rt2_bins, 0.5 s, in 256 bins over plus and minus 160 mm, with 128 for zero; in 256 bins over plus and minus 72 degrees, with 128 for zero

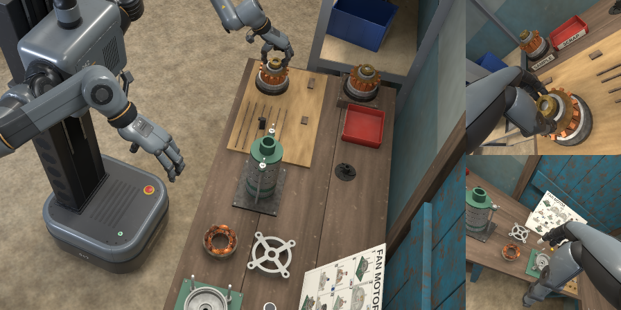R 478 -288 1185, 0 0 -100, 100 0 0, 96, tips 17 -13 122, 29 106 123, 6 107 125, -18 107 121. L 532 423 920, -1 0 -100, -93 -38 1, 47, tips 17 -15 124, 26 -78 125, 6 -79 124, -13 -41 66. Base. Camera 877 -877 2143, -20 56 -80, 91 41 5

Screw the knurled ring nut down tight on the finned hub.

0 128 128 128 128 128 128 0 128 128 128 128 128 128 128 128 128 128 128 128 128 128 128 128 128 231 130 128 128 128 128 128 128 128 128 128 128 128 128 128 128 128
